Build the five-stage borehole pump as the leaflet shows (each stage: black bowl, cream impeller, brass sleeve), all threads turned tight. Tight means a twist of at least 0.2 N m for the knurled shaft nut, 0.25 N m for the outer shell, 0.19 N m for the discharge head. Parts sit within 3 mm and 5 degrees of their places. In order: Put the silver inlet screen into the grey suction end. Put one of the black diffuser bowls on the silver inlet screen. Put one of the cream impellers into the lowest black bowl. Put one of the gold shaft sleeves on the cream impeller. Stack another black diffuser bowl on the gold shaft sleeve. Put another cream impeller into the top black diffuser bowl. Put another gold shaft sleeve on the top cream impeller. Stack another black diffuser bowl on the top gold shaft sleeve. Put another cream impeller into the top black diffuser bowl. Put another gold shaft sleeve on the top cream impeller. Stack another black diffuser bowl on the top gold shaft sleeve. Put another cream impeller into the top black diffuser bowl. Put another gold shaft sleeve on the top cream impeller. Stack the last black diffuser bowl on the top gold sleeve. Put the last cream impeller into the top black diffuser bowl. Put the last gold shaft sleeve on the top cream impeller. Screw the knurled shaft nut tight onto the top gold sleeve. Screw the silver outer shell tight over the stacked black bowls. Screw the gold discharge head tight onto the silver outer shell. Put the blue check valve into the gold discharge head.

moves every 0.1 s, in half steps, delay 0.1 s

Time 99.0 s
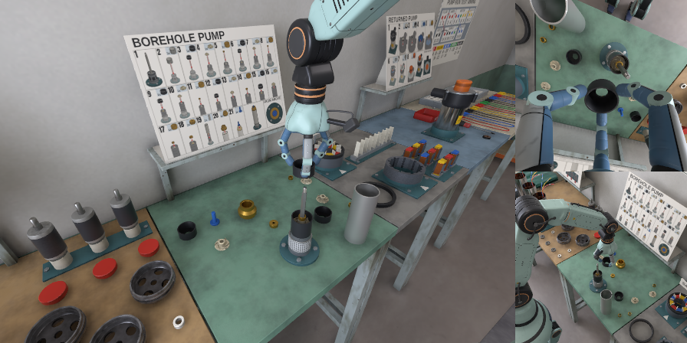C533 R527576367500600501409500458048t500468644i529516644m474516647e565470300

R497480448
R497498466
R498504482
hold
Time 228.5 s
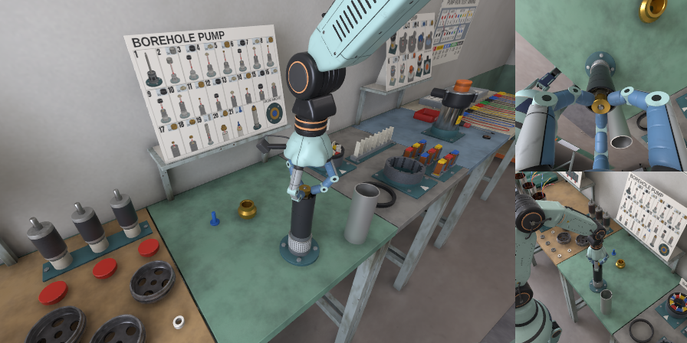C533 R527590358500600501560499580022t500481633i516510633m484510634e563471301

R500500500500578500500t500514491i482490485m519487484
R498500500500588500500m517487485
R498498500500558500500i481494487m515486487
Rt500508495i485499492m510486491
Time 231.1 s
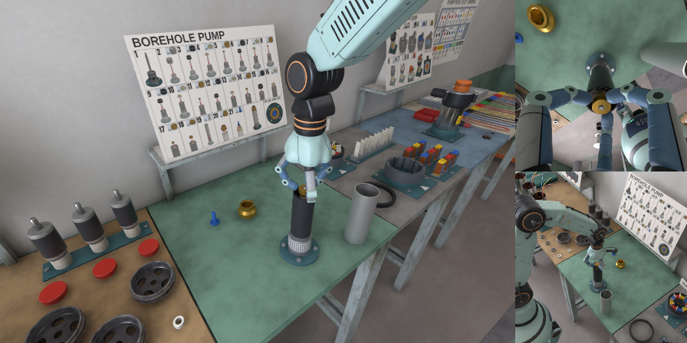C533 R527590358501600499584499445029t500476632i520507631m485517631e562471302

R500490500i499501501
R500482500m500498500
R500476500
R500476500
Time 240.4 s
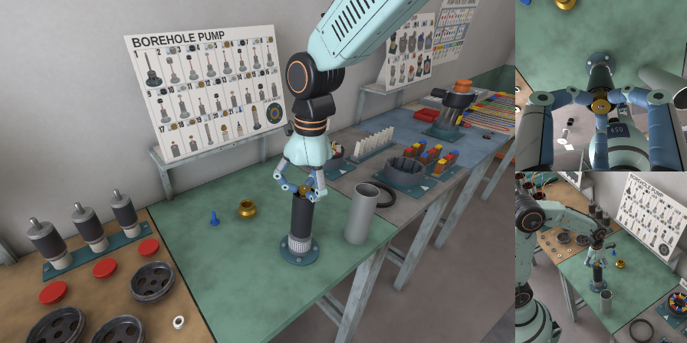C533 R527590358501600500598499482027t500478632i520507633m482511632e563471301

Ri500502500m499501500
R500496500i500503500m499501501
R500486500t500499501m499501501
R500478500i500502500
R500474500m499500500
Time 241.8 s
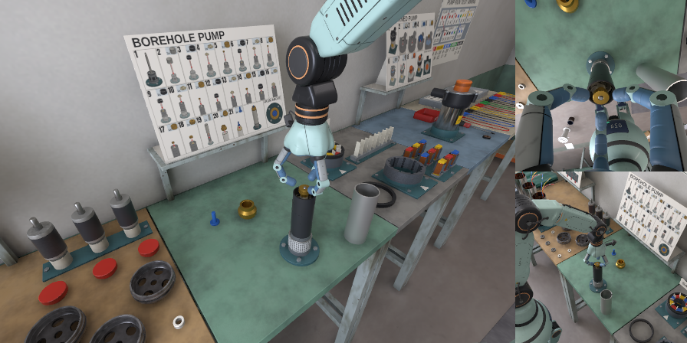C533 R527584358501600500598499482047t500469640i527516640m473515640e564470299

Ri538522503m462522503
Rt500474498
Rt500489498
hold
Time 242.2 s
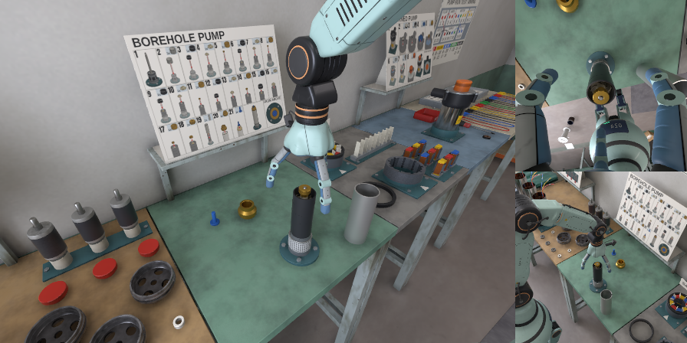C533 R527584358501600500598499482142t500421647i569540647m431540647e564470299

hold
R508476502500486500500t500512500i490495500m510494500
R520456506500468500500t500513500
R534462509500444500500t500511499i492495499m509495499
R544478511500422500500t500507499i492495499m509495499
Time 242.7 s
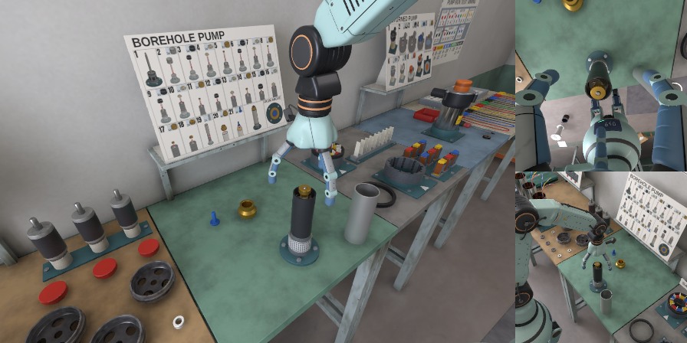C533 R529579359500600500600500494128t500428647i562536648m438536647e566469296

R544492513500414500500t500505500i492495499m510495500
R542498511500410498500t500505500i491495500m511494500
R540502511500410498500t500505500i490494500m511494500
R540504509500412498500t500507500i489494500m510494500
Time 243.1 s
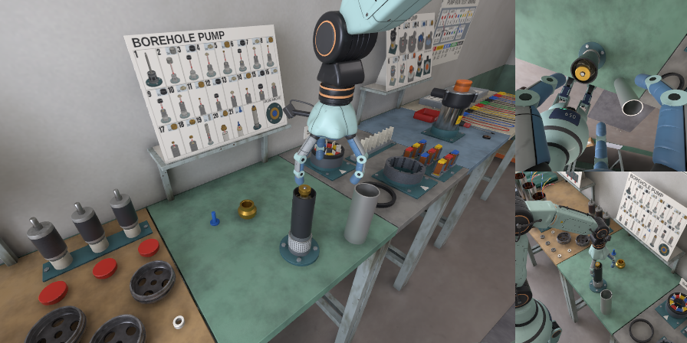C533 R539576362500600500584500554107t500436647i553531647m449530647e569468294

R538506509500412498500t500508500i490494500m510494500
R536506509498412500500t500509500i491495500m504497500
R536508511498410500500t500508500i496497500m504498500
R536510511500410498500t500508500i497498500m502499500
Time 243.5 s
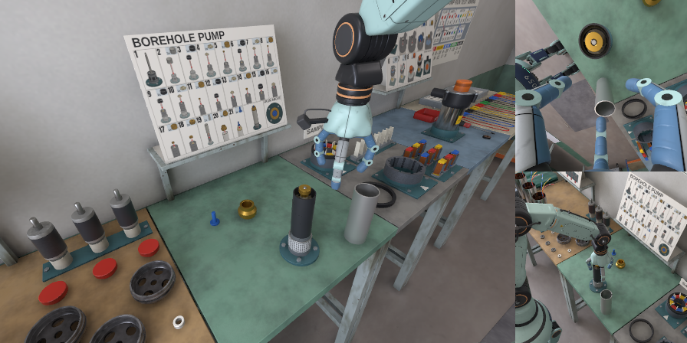C533 R548578364499600500523500597081t500447647i540523647m460523647e571468294

R536512509500412498500t500504500
R536514509500412500500t500506499i489494498m510494498
R538516509500410500500t500504500i499500500m501499500
R538520509500412498500t500509499i491495498m509495498
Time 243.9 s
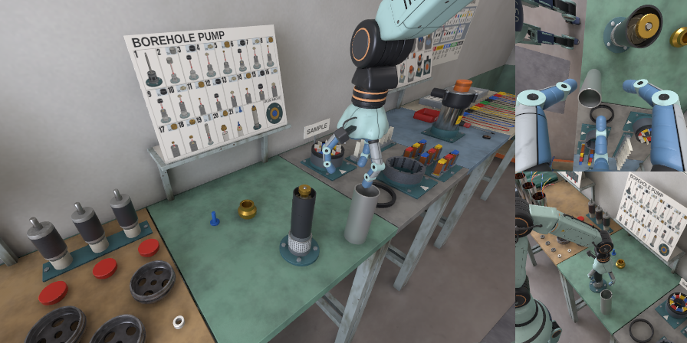C533 R555580366499600500464500593072t500453646i537521646m463521646e571468296

R540526511500412498500t500501501i504503501m496502501
R540530511500418498500
R530532508500448498500i506503501
R518530504500478500500t500499500
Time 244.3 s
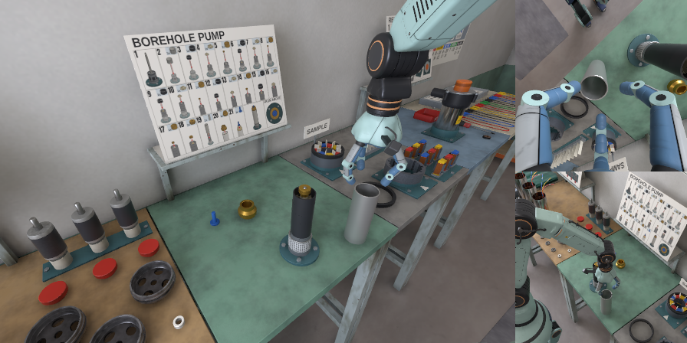C533 R564586368500600500414500552067t500457647i535521646m465520646e572469300

R508518502500492500500m499501500
hold
R500500500
hold
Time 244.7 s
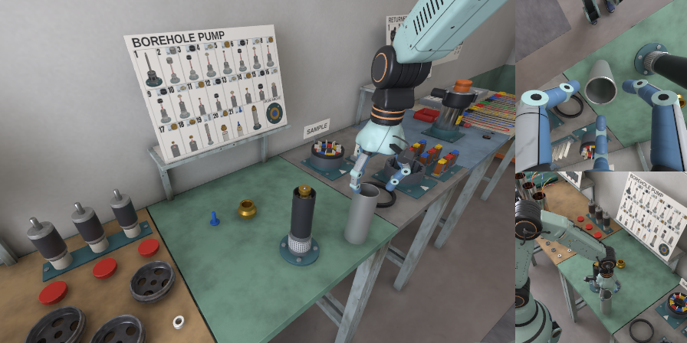C533 R567590369500600500410500543072t500456647i538522647m462522647e572470303

hold
R500524502
R500546502
R500548502
R500536502
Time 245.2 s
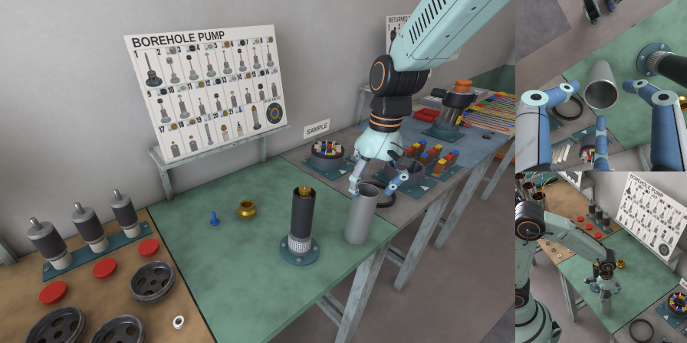C533 R567595369500600499410500543072t500456647i538522647m462522647e572472307

R500518500
hold
hold
hold
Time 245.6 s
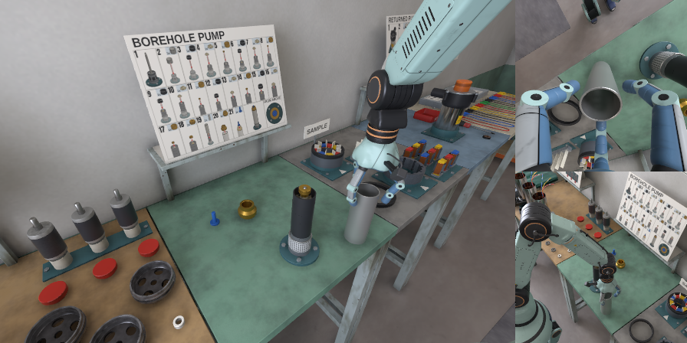C533 R567600369500600500410500543072t500456647i538522647m462522647e571473310

Rt500505500i496498500m504497500
hold
Rt500505500i496498500m504497500
Rt500506500i495498500m505498500
Rt500506500i495497500m505498500
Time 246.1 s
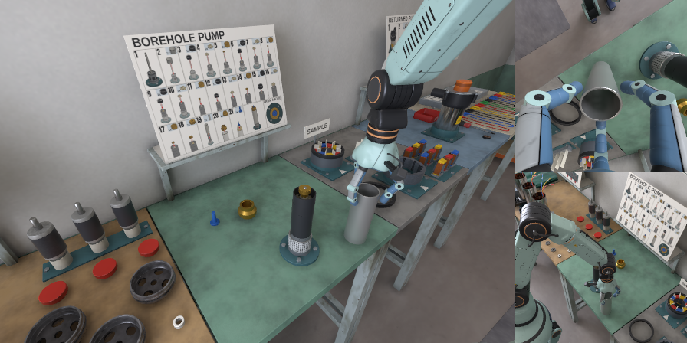C533 R567600369500600500410500543063t500461647i535520647m466519647e571473310

Rt500506500m505498500
Rt500500499i496497500m505497500
Ri500499500m505497500
Rt500509498i492495498m508495498
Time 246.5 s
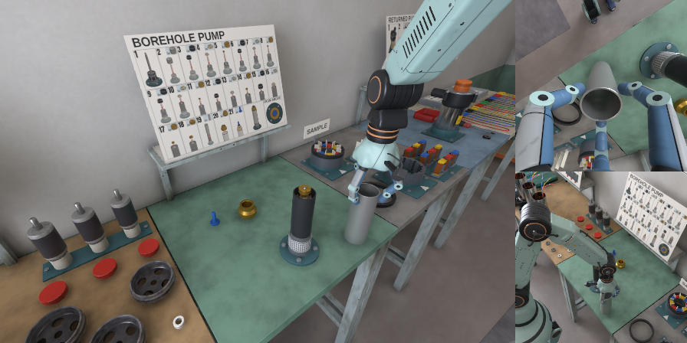C533 R567600369500600500410500543055t500463647i531518647m471517647e571473310

Rt500517496i483491494m515491494
Rt500522493i476487490m522488490
Rt500520493
Ri477486490
Rm521487490
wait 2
R498480500500498500500
R498458500500492500500
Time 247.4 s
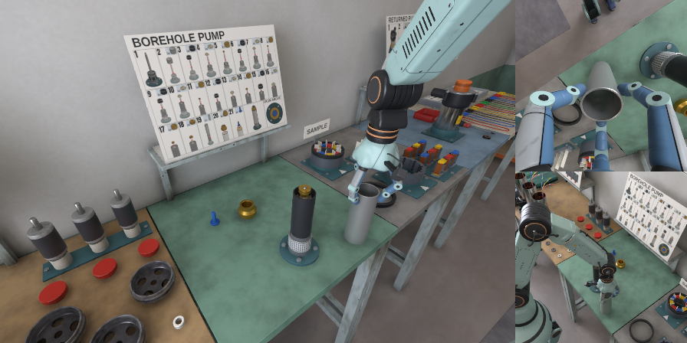C533 R567600369500600500410500543051t500467646i530518647m472516646e571473310

R494434498500470500500
R488414496500446500500
R480408492500426500500
R472410490500412500500
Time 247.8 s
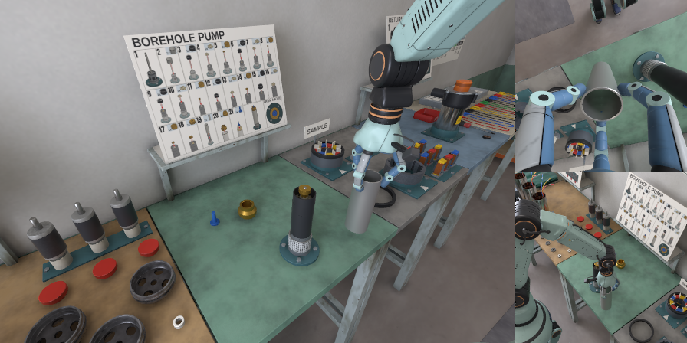C533 R565586369500600500402500521051t500467646i530518647m472517647e572469301

R464414491500406500500
R462420491498406500500
R458426489498404500500
R454432489500406500500
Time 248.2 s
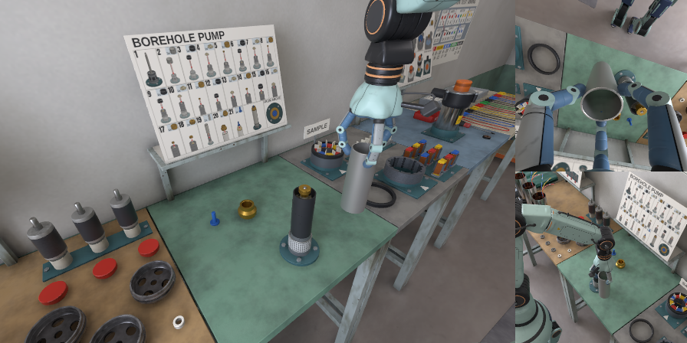C533 R558568367500600500412500453051t500467646i530518647m472516646e573466290

R448432487500404500500
R446434485498406500500
R438436483498404500500i478485490m521488490
R432440483500408500500
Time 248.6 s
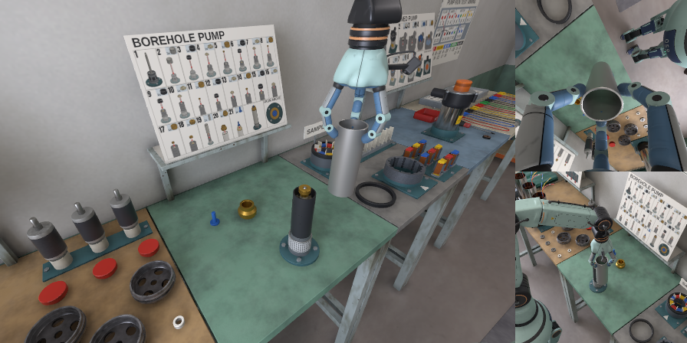C533 R547553364500600500465500406051t500467646i530518647m472516647e574466285

R430448481500420500500
R432462481498438500500
R448486487498462502500
R466504493500482502500
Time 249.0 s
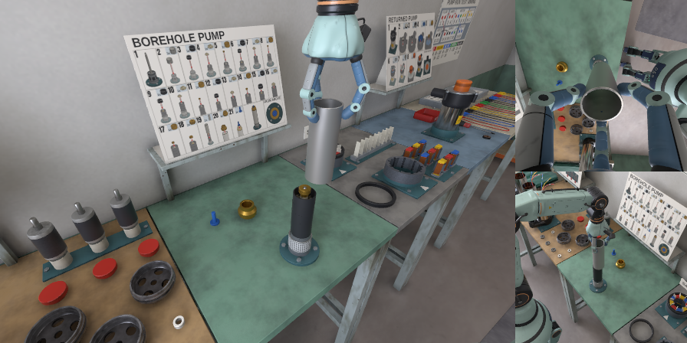C533 R531542360501600500526500403051t500466646i531517647m472517646e573466285

R486506496
hold
R500498500
R500498500
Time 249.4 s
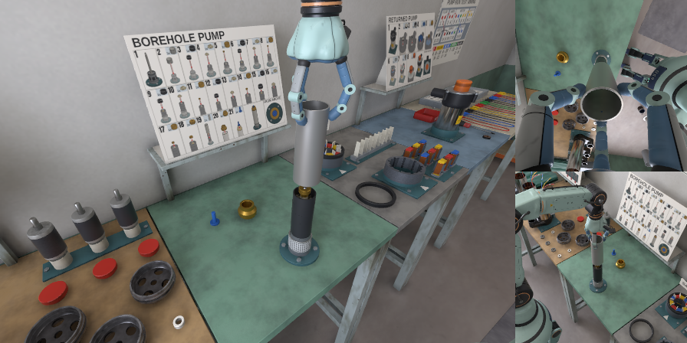C533 R527543359500600500534500406051t500466646i531517647m472517646e573466286

hold
hold
R498516498
R496536496
R498536498
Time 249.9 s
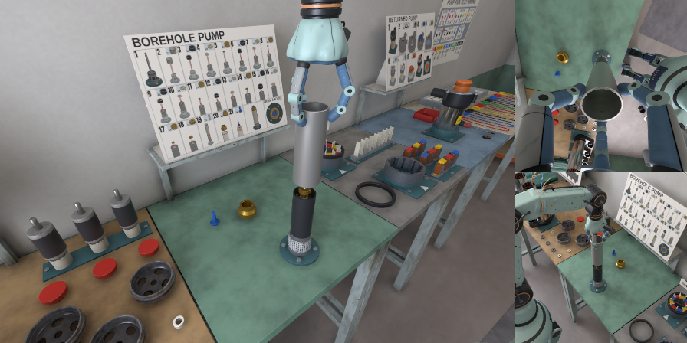C533 R526545359500600500533500406051t500466646i531517647m472517646e572466286

R500528500
R500522500
R500518500
hold
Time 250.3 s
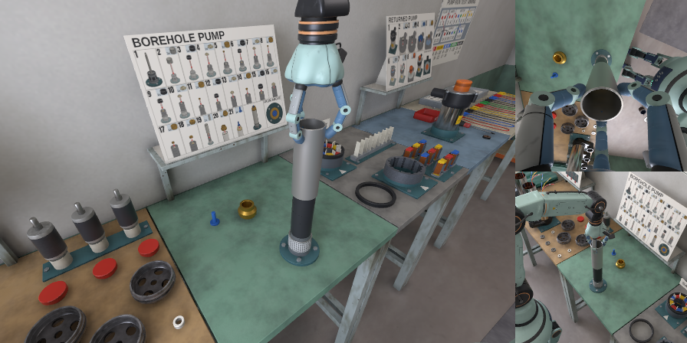C533 R526553358500600500533500406051t500466646i531517647m472517646e571466287

hold
hold
hold
R500514498
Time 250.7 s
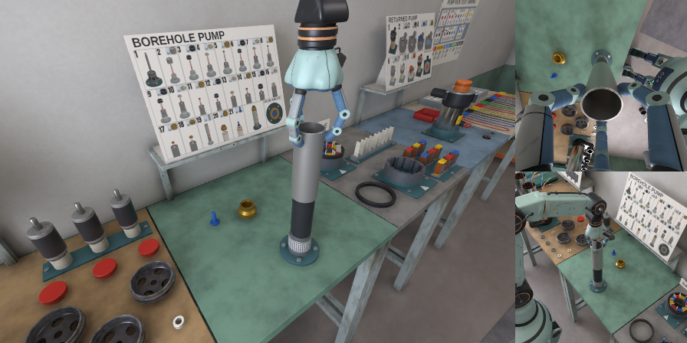C533 R526554359500600500533500406051t500466646i531517647m472517646e571466288

R500534498
R500550500
R500562500
R502570500t500518494i477486490m520487491
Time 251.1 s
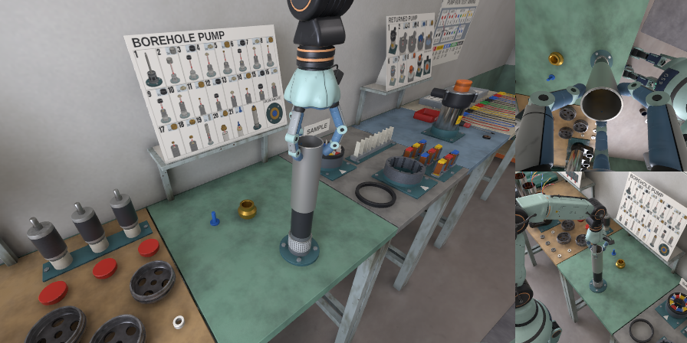C533 R526565358500600500533500406051t500466646i531517647m472517646e569467291

R502570500
R502564498
R500554498
R500540500
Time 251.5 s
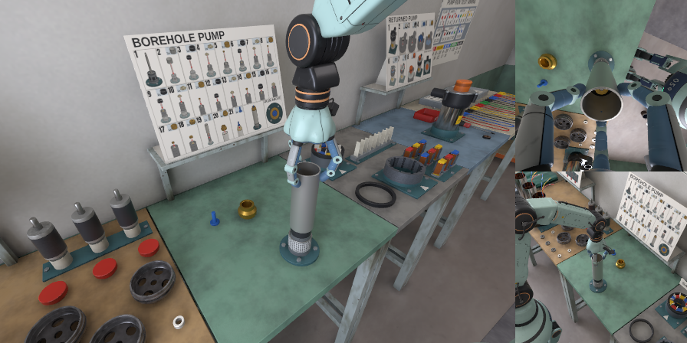C533 R527579358500600500533500406051t500466646i530517647m472516646e566469295

R500524500
R500512498
hold
R500498500
